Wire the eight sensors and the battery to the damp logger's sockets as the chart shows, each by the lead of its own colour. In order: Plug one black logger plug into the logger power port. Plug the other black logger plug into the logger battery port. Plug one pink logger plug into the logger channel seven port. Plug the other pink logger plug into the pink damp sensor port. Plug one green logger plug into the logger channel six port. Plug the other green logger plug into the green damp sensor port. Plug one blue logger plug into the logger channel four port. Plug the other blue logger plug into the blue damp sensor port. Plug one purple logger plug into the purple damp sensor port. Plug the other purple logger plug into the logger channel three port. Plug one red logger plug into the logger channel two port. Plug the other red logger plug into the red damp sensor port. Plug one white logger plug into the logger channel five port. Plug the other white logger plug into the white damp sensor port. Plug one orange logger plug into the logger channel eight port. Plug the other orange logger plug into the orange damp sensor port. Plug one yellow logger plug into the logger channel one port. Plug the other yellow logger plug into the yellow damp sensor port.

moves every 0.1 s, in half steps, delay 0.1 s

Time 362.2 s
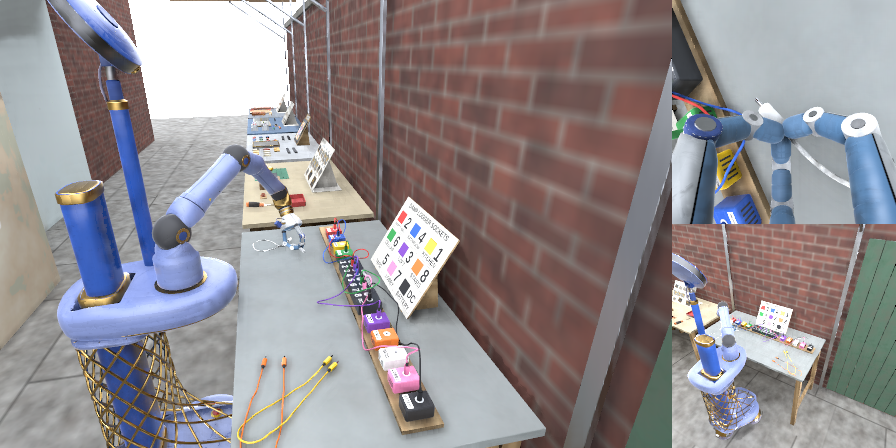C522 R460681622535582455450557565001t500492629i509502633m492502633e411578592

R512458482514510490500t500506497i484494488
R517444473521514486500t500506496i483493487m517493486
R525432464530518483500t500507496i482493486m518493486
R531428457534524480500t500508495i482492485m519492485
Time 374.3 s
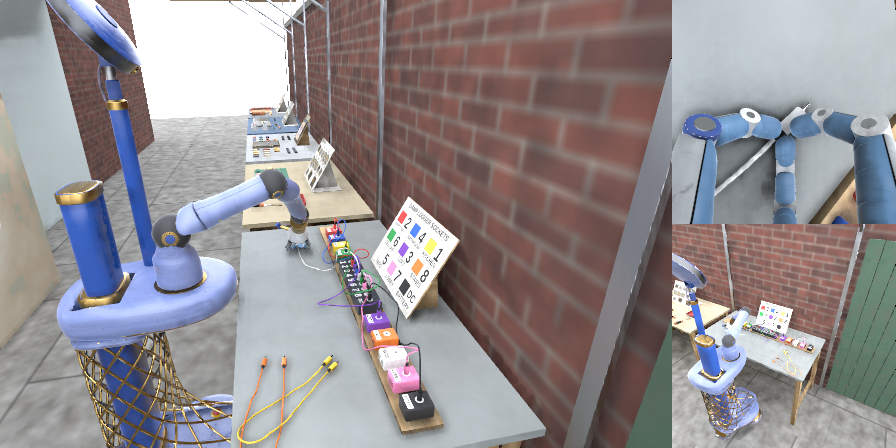C522 R453694655486582556574471560009t500488633i513507632m491507633e447592559

R500490502
R500476502
R500458500t500504498i497498499m504497497
R498450500i497498499m505496496
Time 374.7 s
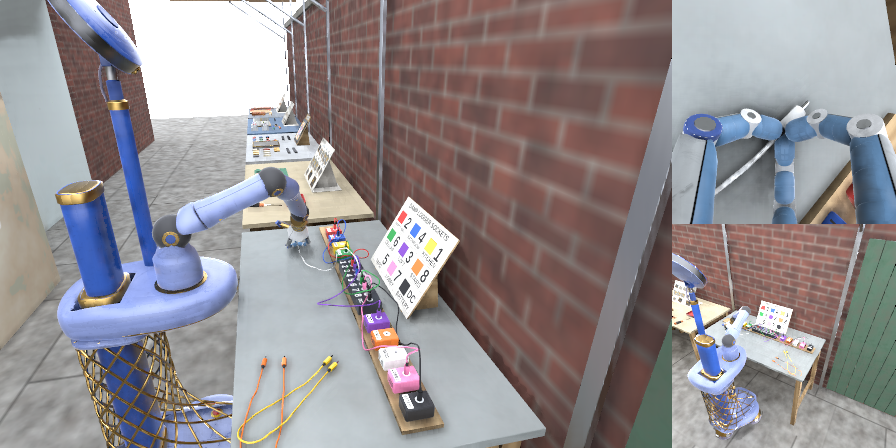C522 R453689655486582556574471560005t500489632i509505630m491506632e446589558

R498456500t500505497i497498498m506496495
R500468500t500506497i496498498m507495495
R500482500t500506496i496498498m507494494
R500494500t500506496i496498498m508494494
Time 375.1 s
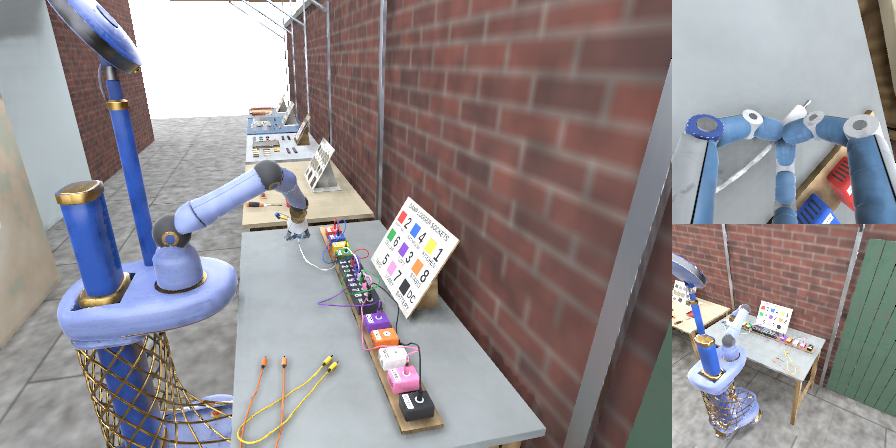C522 R453682655486582556574471560002t500491632i506504629m492507632e444584556

Rt500507496m509493493
Rt500507495i495497497m510492492
R500498498
R500490490498498498500t500509495i494496496m511491491
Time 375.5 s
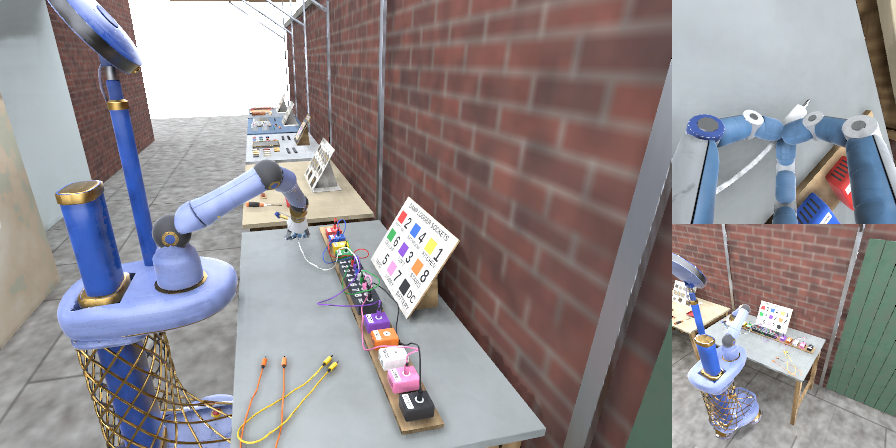C522 R453682655486582556574471560001t500491632i506503629m492507633e444584556

R500478478497498493500t500509494i493496495m512491490
R502462456496496487500
R506450436493492482500t500510493i492495494m513490489
R508440416490490478500m514490488e460424445
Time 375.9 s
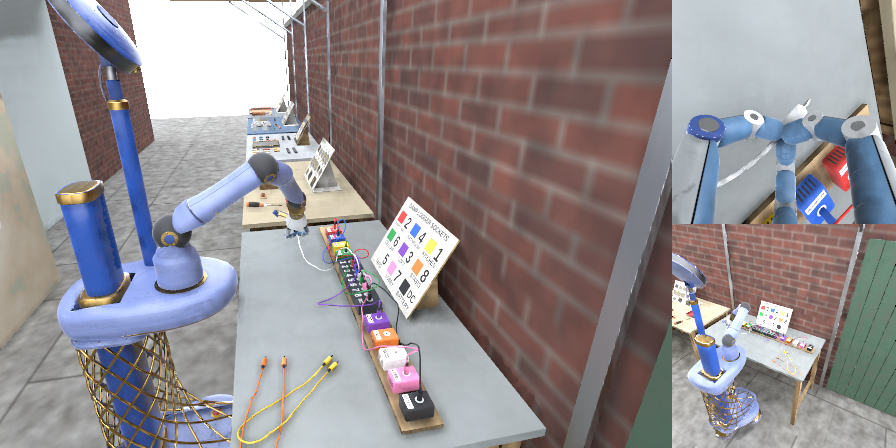C522 R454674646492584553569466564001t500491633i505503629m492507633e440573550

R513440403486488475500t500512492i490494492m515489487
R519444392485488473500t500512491i489494491m516489486
R521452390485488473500t500513490i489493490m517488485
R526458387485486473500i488493490m517488484
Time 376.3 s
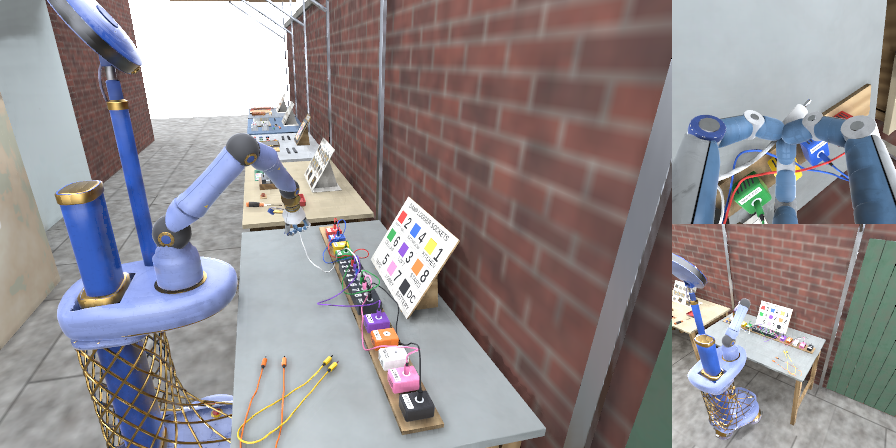C522 R458662623506589545556460572001t500492633i505504630m492507633e427557537

R528464387485486475500t500514489i487492489m518487483
R533470384482488476500
R533474384482488478500
R535478382482488478500
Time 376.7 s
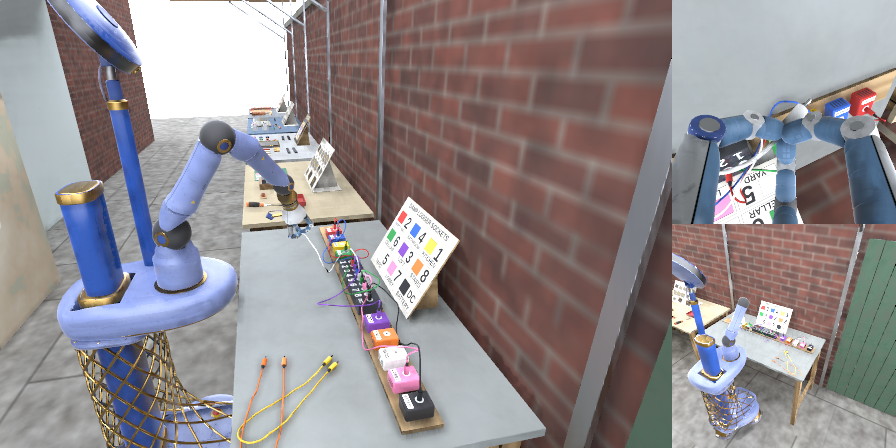C522 R465656598519592536541460582000t500492633i505503630m493507634e414548525

R537480383484488479500
R541484382484490479500
R541486382481490480500
R540490386481490482500
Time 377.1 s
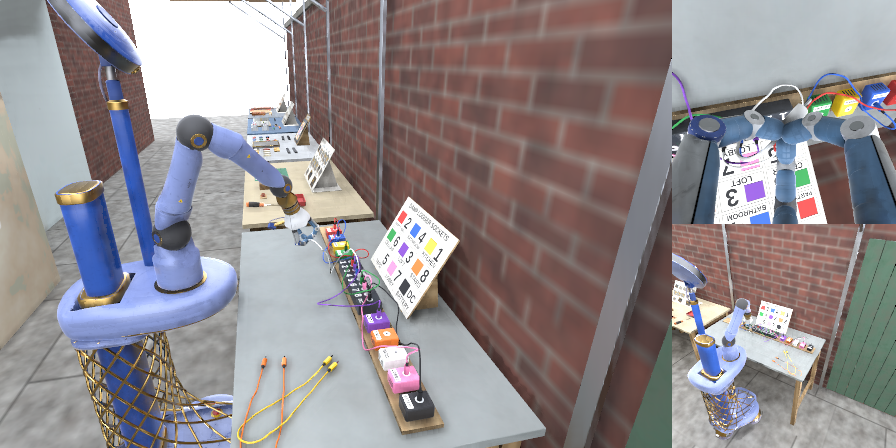C522 R473652572530591527528465589000t500492633i505503630m493507634e404544516

R543492384481490482500e476496467
R545494382481490482500e482500468
R547496383479490482500e485502473
R548498387479490482500
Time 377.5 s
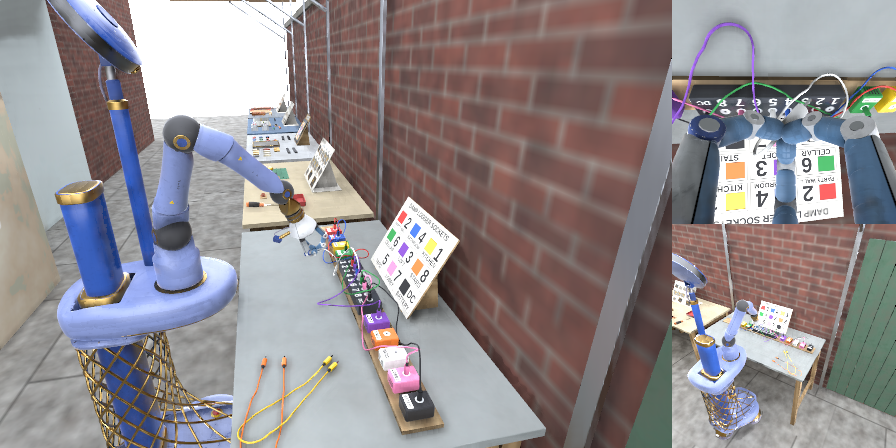C522 R483651547540590517516474595000t500492633i505503630m493507634e400544509

R549500385479492482500
R551502386479492484500
R552506388477492483500
R555510386477492483500
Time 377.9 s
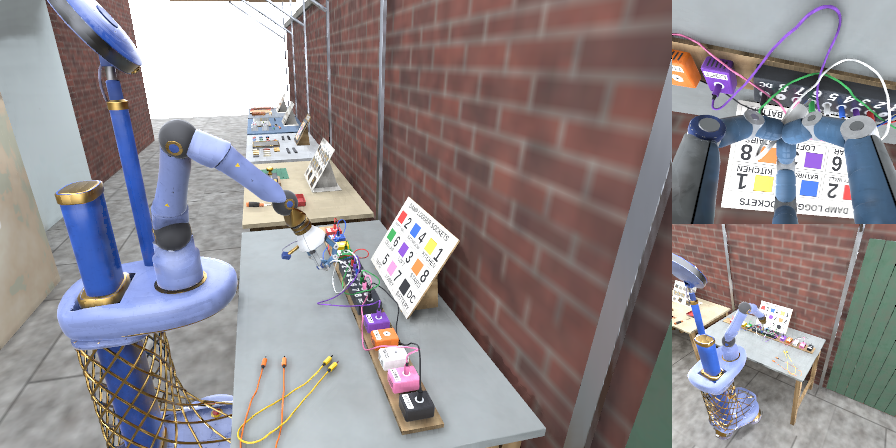C522 R494652522550586507507488599000t500492633i505503630m493507634e401547503

R556510389475490483500
R558514389473490483500
R559516395473492483500
R559520403474494485500
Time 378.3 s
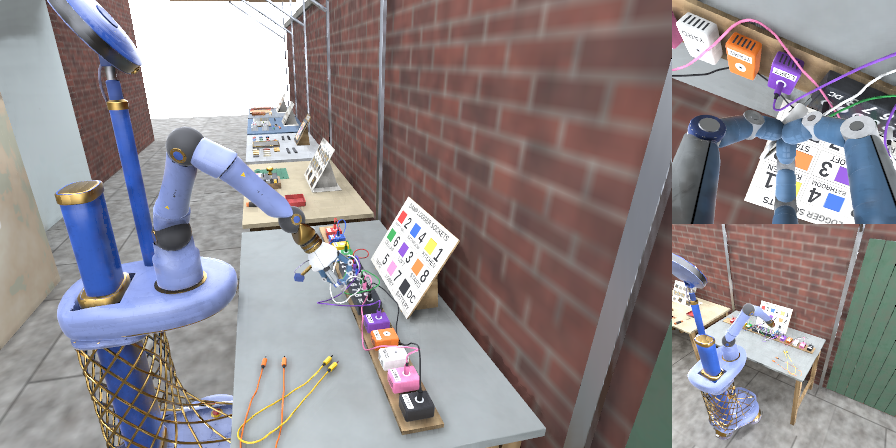C522 R507655499560580497498506600000t500492633i505503630m493507634e409551501

R558522411474494487500
R563522414474492487500
R572520414472492486500
R573528416474494487500
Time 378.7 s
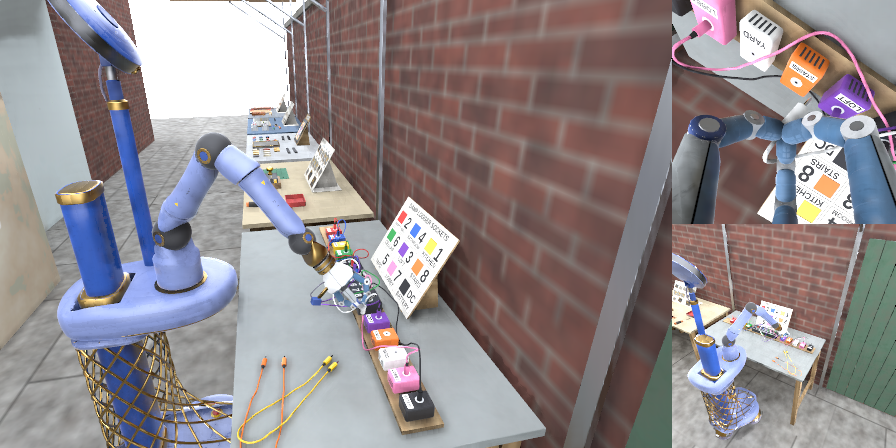C522 R520661480567573487493523597000t500492633i505503630m493507634e425558510

R572532430480496490500
R563532447485500493500
R553530459
R539522475
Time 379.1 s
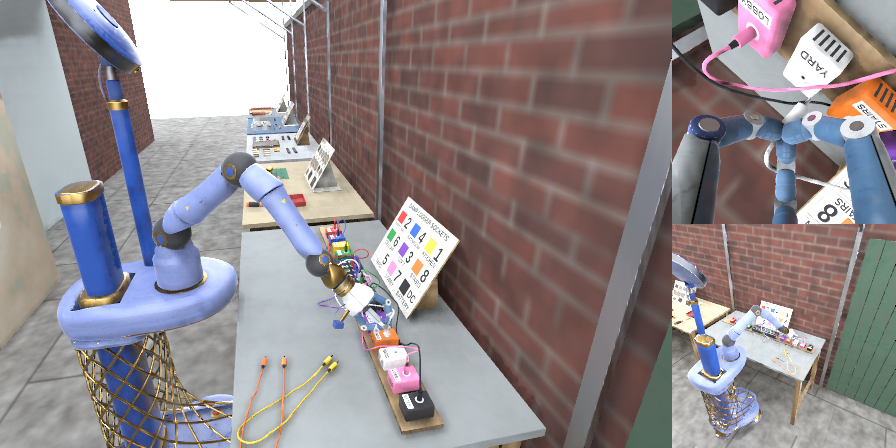C522 R533668468570568481493534594000t500492633i505503630m493507634e437570509

R525514485498500498500
R514508492t500513491i489494491m516488485
Rt500511492i491494493m514489487
Ri491495493m513490488
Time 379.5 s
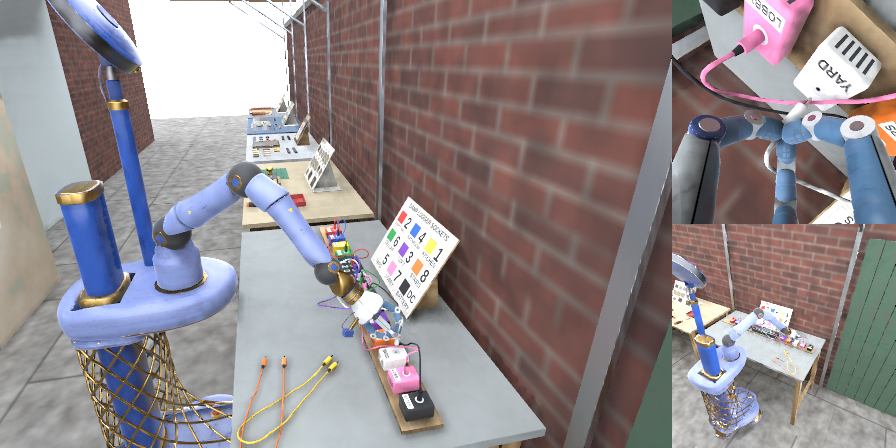C522 R537670465571568481493534594000t500492633i505503630m493507634e439574507

Rt500511492
hold
hold
R498504500501500496500
R496506497503500494500
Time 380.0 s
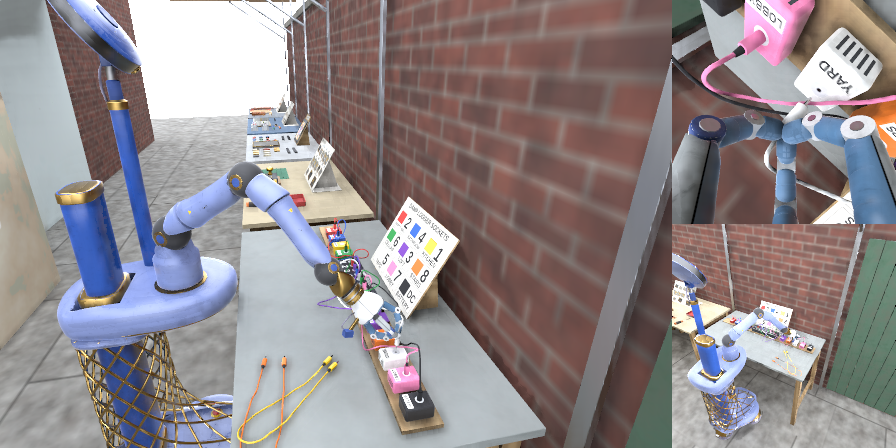C522 R537670465572567481493534594000t500492633i505503630m493507634e439574508

R498510500503500494500
R498510502503500493500
R502506511501500494500
R505504517
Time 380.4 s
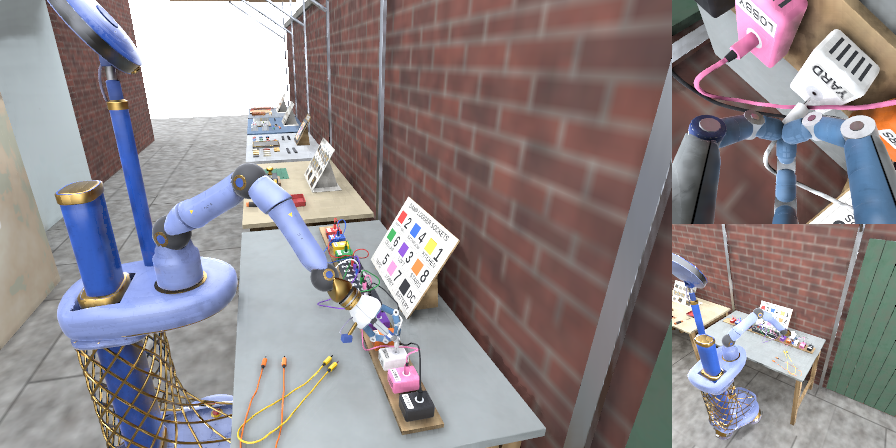C522 R537672466575564482495532594000t500492633i505503630m493507634e441576511

R508502522
R508502522
R508500520
R507500516
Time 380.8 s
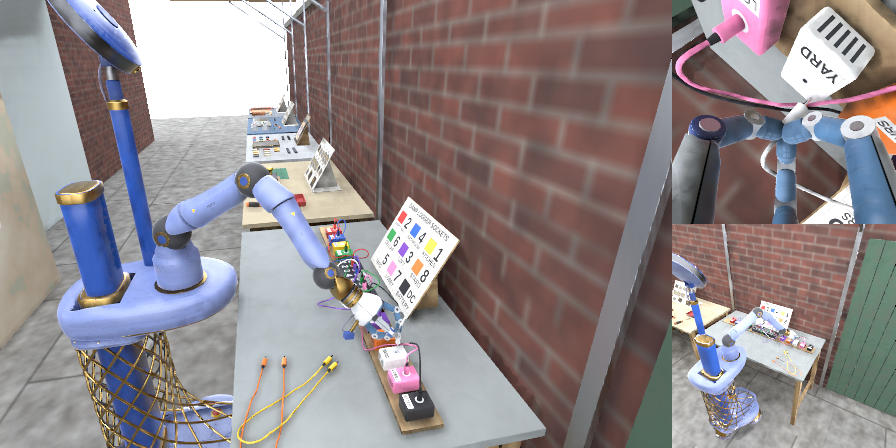C522 R538672471575564482495533594000t500492633i505503630m493507634e442576514

R502498502
R494498489
R490496478
R489496473
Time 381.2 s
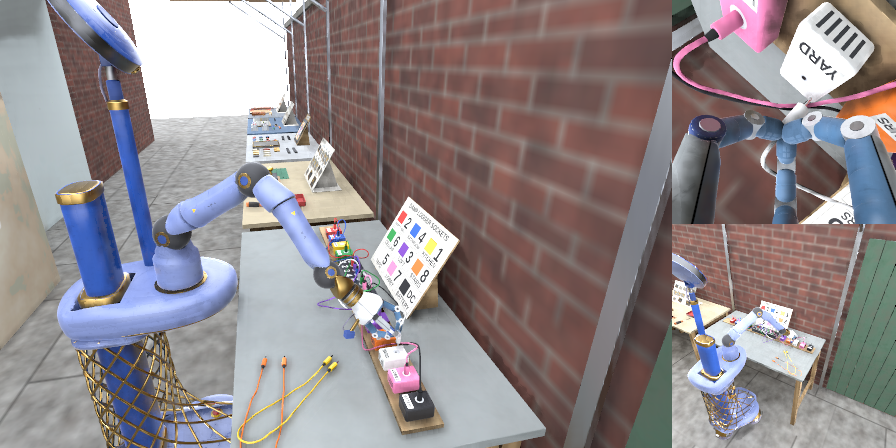C522 R538672470575564482495533594000t500492633i505503630m493507634e442576514

R490498478
R493498484
hold
hold
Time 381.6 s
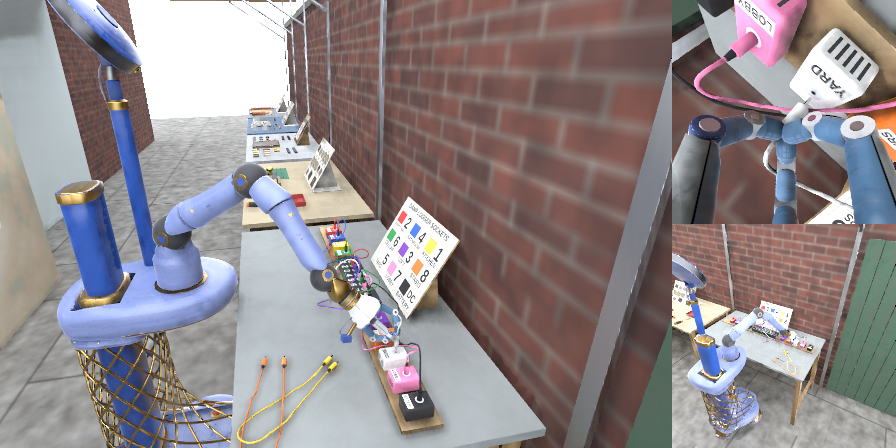C522 R536672465575564482495533594000t500492633i505503630m493507634e441576511

R500500500
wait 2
R498502498
R496504497500500498500
R496506497
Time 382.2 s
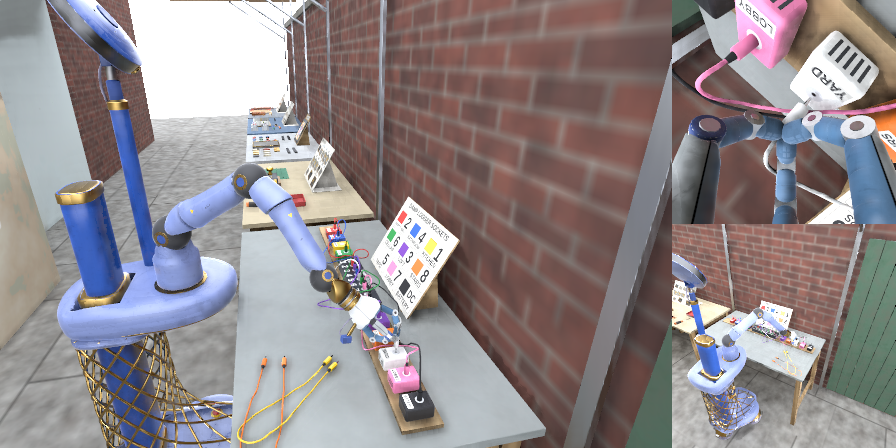C522 R536672465575563482495532594000t500492633i505503630m493507634e441576511

R498508500500500498500
R500508500
R500508500
R500508500
